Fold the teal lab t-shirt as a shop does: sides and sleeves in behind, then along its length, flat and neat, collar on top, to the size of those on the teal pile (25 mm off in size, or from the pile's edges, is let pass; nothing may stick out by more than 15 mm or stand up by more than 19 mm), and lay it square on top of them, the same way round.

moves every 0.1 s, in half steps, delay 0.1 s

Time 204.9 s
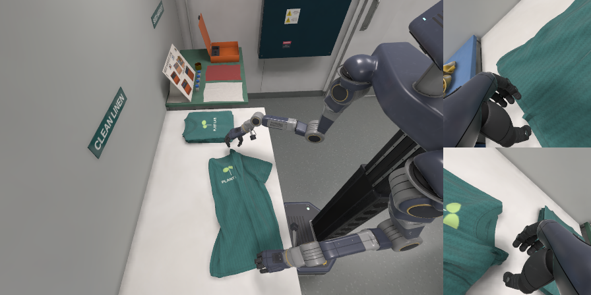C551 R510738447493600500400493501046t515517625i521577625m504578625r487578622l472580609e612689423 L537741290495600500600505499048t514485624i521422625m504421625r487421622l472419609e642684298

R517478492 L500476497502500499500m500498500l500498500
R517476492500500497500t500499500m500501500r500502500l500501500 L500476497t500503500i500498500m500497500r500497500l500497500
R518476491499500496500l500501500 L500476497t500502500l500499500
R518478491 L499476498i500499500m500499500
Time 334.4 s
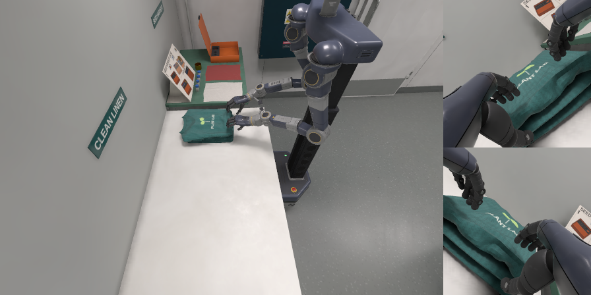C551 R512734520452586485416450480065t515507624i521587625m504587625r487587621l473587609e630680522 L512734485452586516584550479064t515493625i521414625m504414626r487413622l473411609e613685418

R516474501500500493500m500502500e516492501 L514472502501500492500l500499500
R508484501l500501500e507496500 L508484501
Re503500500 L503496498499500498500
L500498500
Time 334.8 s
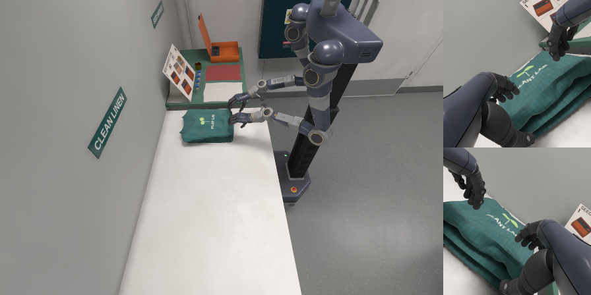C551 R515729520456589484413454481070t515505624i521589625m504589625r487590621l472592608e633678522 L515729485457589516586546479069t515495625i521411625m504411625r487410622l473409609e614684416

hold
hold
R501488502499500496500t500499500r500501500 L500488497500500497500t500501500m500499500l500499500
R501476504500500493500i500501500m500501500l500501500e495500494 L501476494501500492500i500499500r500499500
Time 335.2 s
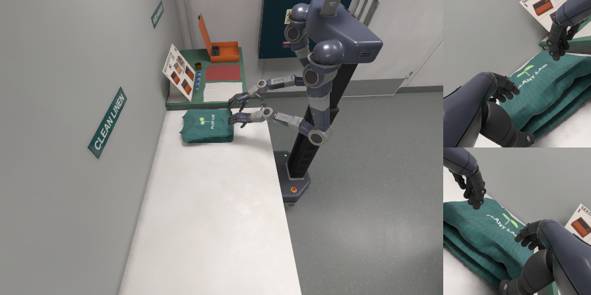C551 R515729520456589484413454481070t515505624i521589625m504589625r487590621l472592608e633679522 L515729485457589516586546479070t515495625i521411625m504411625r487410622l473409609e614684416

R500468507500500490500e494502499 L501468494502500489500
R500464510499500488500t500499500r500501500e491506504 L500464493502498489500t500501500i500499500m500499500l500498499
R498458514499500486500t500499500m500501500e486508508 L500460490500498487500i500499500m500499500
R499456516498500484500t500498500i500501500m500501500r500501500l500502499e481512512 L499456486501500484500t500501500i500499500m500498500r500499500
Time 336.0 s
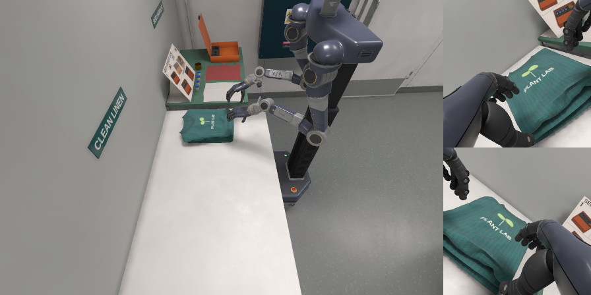C551 R515713525475595483406472482074t515502625i521591625m504591625r487592621l473590609e626682524 L515713480475595518594528480073t515497625i521409625m504409625r487408622l473409608e611685416

R497454525498500481500m500501500 L495454476501500482500i500499500
R493456528497500482500t500499500i500501500m500501500r500501500 L493456475501500482500i500499500m500499500r500499500l500499500
R492458529497500482500m500501500 L492458473501498482500
R490458530498500481500t500499500i500501500m500501500r500501500l500501500 L490460470501498482500i500499500m500499500r500499500l500499500
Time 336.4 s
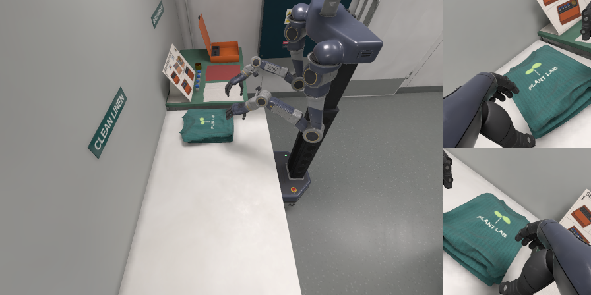C551 R514702532490598481402487483076t515501625i521592625m504592625r487593621l472594607e611689536 L514702474490598519597513481076t515499625i521408626m504408625r487407622l472406607e606689429

R489462531499500483500m500501500 L489462468502500483500
R489466531499502486500t500499500i500502500m500501500r500502500l500501500 L490464470502500486500t500501500i500499500m500499500r500498500l500498499
R492470529499502488500m500501500 L491470472500500487500i500499500
R492472526498500491500t500499500m500501500 L491474472500500490500i500499500m500499500
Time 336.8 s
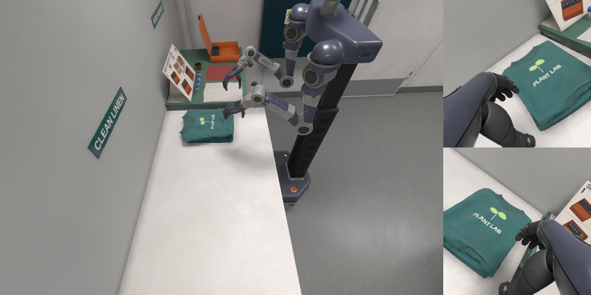C551 R512695538501598480401497484078t515500624i521593625m504593625r487593621l472594607e600690546 L511695469501598520598503482077t515499625i521407626m504407625r487407622l472406607e599690441

R493476523m500501500 L492478473l500499500
R495482519499500498500 L494482479
R499490508 L499488488
R501494502
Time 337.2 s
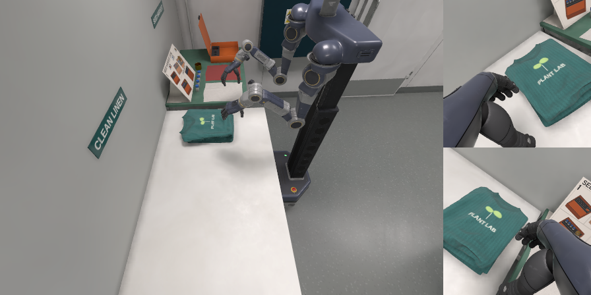C551 R510690543505598479401502484080t515499624i521594625m504594625r487595621l472595607e592689553 L509690463505598520598499482079t515500625i521406626m504406625r487405622l472404607e591689450

hold
L502500499
R502500499
hold
L502500499
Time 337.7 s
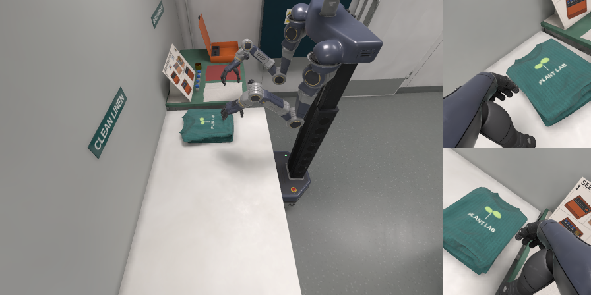C551 R510690543505598479401502484080t515499624i521594625m504594625r487595621l472595607e591689553 L509690463505598520598499482079t515500625i521406626m504406625r487405622l472404607e591689450

R502502499
hold
hold
hold
R502502499 L502504499e499502508
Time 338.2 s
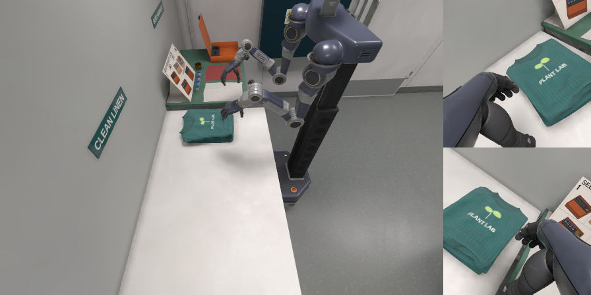C551 R510690543505598479401502484080t515499624i521594625m504594625r487595621l472595607e592689553 L509690463505598520598499482079t515500625i521406626m504406625r487405622l472404607e591689450

R502516499e499516506 L502516499e499516508
R503532500e501532504 L503532500e498532501
R503544500e502542499 L503546500e502542496
R502550499e504544495 L502552499e505544494
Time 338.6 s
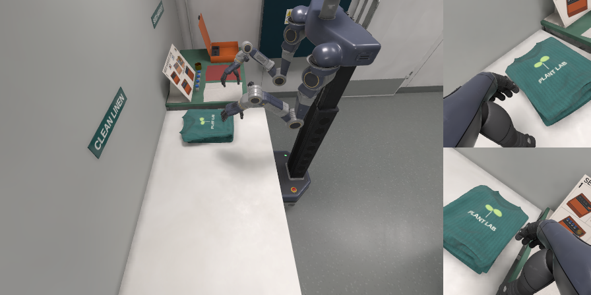C551 R510694543505598479401501484080t515499624i521594625m504594625r487595621l472595607e592692553 L509694463505598520598499482079t515500625i521406626m504406625r487405622l472404607e591692450

R502548499e503542498 L502548499e503542498
R503540500e500540500 L502540499e500540500
R503532500e495538504 L503534500e495538504
R502520499e489534508 L503522500e488534511
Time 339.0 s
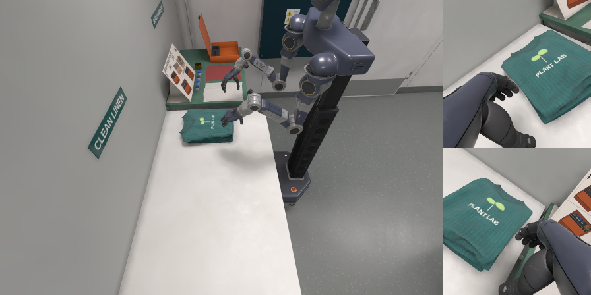C551 R510705543505598479401502484080t515499624i521594625m504594625r487595621l472595607e593702552 L509705463505598520598499482079t515500625i521406626m504406625r487405622l472404607e592702449

hold
hold
hold
hold
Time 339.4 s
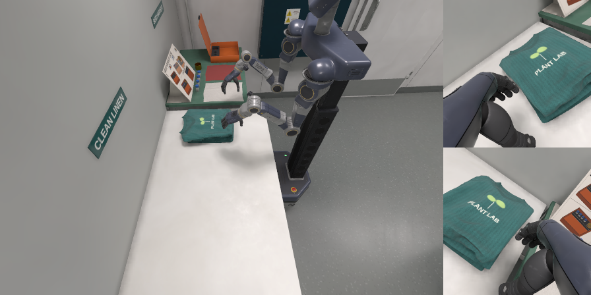C551 R510707543505598479401501484080t515499624i521594625m504594625r487595621l472595607e591706554 L509707463505598520598499482079t515500625i521406626m504406625r487405622l472404607e591706450

hold
R486502501503500500500 L486500498497498500500l500501500
R468502501506502501500i500498500r500499500l501499500 L468500497496496501500t501495501i500503501m500502500r501501500
R456502501507504502500t500501500i500499500m500499500 L456502495494496502500t501499500i500501500m500501500l500501500
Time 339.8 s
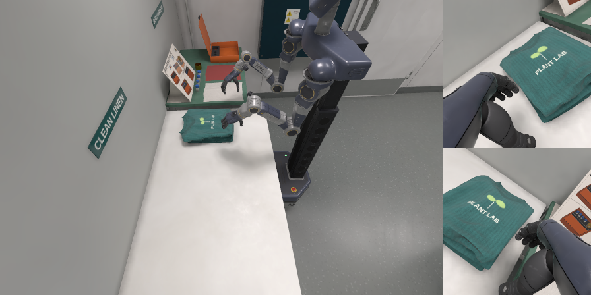C551 R507708543505598480401501484080t515499624i521594625m504594625r487595621l472595607e589706555 L507708463505598519598498483079t515500625i521406626m504406625r487405622l472405607e588705453

R451502502507506502500t501500500i500499500r500498500 L452504496493496500500t501493501i500504501m500502500r500502500
R450504500508506501500t500505500i500497500m500498500 L449504496491494502500t500502500i500498500r500501500
R446506501510504503500t500502500i500499500l500499501 L444506495491494504500t500494500i500503500m500503500r500501500l500501501
R443508501510504503500t500505500i500497500m500498500 L441508495491494504500t500503499i500499499m500501500r500501500
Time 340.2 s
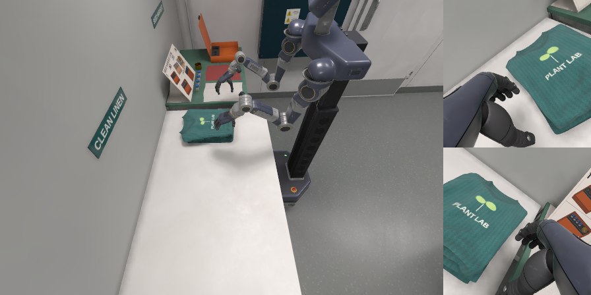C551 R497709544504599485401502488077t515500624i521592625m504593625r487593621l473594607e583704559 L497709462504599514599498486072t515496626i521409626m504408625r487407622l472406607e582703458

R438510502510506503500t500501500i500499500m500499500r500499500 L439510496490494503500t500499500m500501500
R436514501512508503500t500500499i499500500m500499500 L436514496490494503500t500489500i499505500m500504500r500501500
R436516501512508503500t500499500i499500500m500499500r500498500l500499500 L435516494490494503500t500501500i500501500m500501500r500502500l500501500
R436516501511506504500 L435518494490494503500t500495500i500504501m500502500
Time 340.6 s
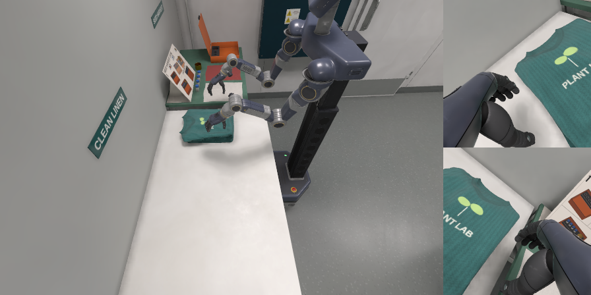C551 R483711545502600493400502492072t515504624i521590625m504592625r487592621l473593608e574700562 L483711461502600507600499490070t515494625i521409626m504410625r488408622l472407608e573699462

R436518501511506504500t500501500i500499500m500498500l500499500 L436520496488494504500t500506499i500499500m500499500l500501500e462476516
R434520502512506503500t500501500l500499501 L436520496488492504500l500502501
R434522502512506503500i501498500m500499500r500499500e455472507 L435522497488492504500i500499499r500501500l500501501
R434526502511506504500t500501500i500499500m500499500l500498501 L431526495488494504500t500499500m500501500
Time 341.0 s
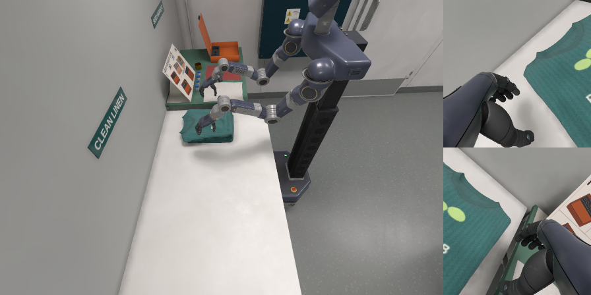C551 R468716546501600501400501497071t515504624i521590625m504590625r487591621l473592608e564695563 L468716460501600499600499495068t515494625i521412626m504411625r488409622l472408608e564694465

R434530502511508504500t500502500i500498500r500498500l500499500 L432530496491494504500t500499500i500501500r500502500l500501500
R438534502511508504500t500501500i500499500m500499500 L439536496491492504500t500496500r500501500
R446538501511506504500t500502500i500498500 L446540496491494504500t500500499i500501500r500502500l500501500
R463540501511504504500t500501500i500499500m500499500r500499500l500500501 L460540497491494504500t500497500i500502500m500501500r500501500
